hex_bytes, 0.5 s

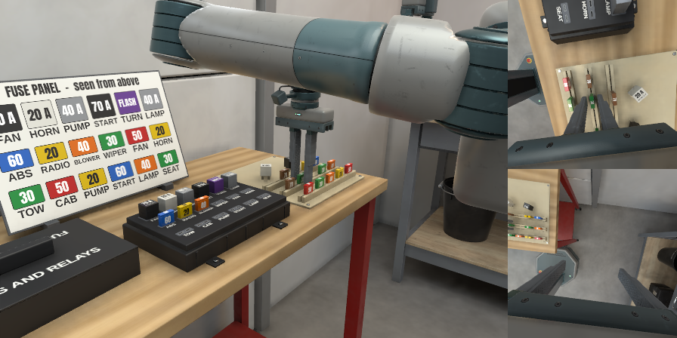R 451 57 1205, 0 100 0, 65 0 76, 128. L 115 315 926, 0 100 0, -77 0 63, 25. Base. Camera 1212, 0 31 95, 100 -1 0

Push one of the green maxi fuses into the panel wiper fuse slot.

80080080080080080000080E80B73E800800800FFC800800800
